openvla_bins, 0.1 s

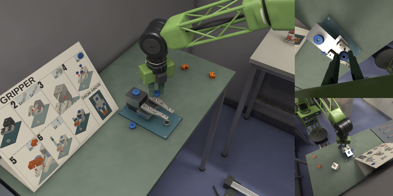R 32 -13 1013, 1 69 73, 91 -31 28, 25. Base. Camera 844, -1 -68 -73

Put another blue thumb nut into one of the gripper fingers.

128 128 130 128 128 128 1 128 128 128
